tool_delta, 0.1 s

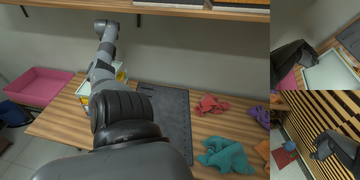R 420 413 -579, -1 100 3, 97 0 23, 28, tips 17 24 124, 25 69 125, 6 68 125, -13 41 67. L -158 480 759, -9 93 -35, -23 -37 -90, 3, tips 16 -37 124, 24 -56 125, 6 -56 124, -13 -42 57. Base. Head 80 45. Camera 750, 0 71 70, 100 0 0

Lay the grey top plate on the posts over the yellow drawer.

R499500501500500500499t500500499i500500500r500500499 L500499502500499501497t506465482i499518493m500516492r500500500 B500500500
